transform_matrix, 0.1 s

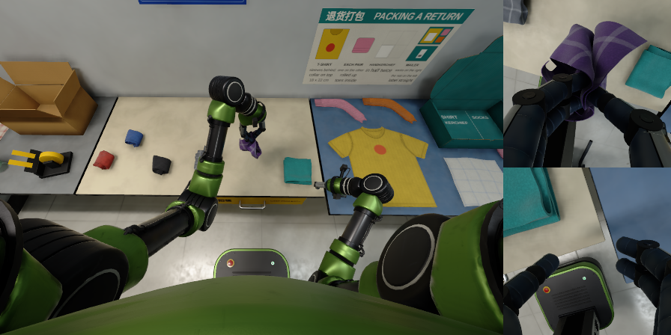R 402 -311 890, 28 0 -96, -26 -96 -8, 55, tips 0 -36 145, 12 36 147, -12 36 147. L 545 -3 1065, 0 0 -100, 22 -97 0, 0, tips 0 6 147, 12 -5 148, -12 -7 148. Base. Head 0 62. Camera 97 -1 1665, 47 0 -88, 0 -100 0
right matrix: 0.926 -0.256 0.277 0.402 -0.267 -0.964 0.001 -0.311 0.266 -0.075 -0.961 0.890; gripper: 0.055; thumb: 0.000 -0.036 0.145; index: 0.012 0.036 0.147; middle: -0.012 0.036 0.147
left matrix: 0.974 0.225 0.002 0.545 0.225 -0.974 -0.001 -0.003 0.002 0.001 -1.000 1.065; gripper: 0.000; thumb: 0.000 0.006 0.147; index: 0.012 -0.005 0.148; middle: -0.012 -0.007 0.148
base: 0.000 0.000 0.000
head: 0.000 1.084

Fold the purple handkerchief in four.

right matrix: 0.926 -0.256 0.277 0.402 -0.267 -0.964 0.001 -0.311 0.267 -0.075 -0.961 0.891
left matrix: 0.976 0.218 -0.002 0.544 0.218 -0.976 -0.001 -0.005 -0.003 0.001 -1.000 1.067; thumb: 0.000 -0.015 0.136; index: 0.012 0.010 0.141; middle: -0.012 0.010 0.140
head: 0.003 1.083
